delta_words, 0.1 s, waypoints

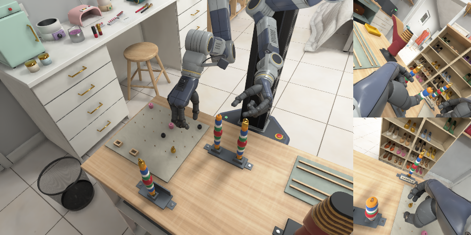R -7 511 489, 12 98 -15, -70 -3 -72, 33, tips 15 23 124, 24 70 125, 6 71 125, -10 40 66, -22 40 59. L 152 484 500, -89 18 -43, -44 0 90, 22, tips 16 -21 125, 15 -73 125, 7 -44 74, -10 -40 66, -22 -39 60. Base. Camera 652, -7 71 70, 100 9 0

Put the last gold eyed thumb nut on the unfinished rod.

R left 25 down 23 near 5 tipaway 1 ccw 2 tipleft 1 close 4t500503500i500498500m500499500r501500499l500500499 L right 0 tipaway 0 close 1t500501500i500500500m500500500r500499499l500500500 B500500500
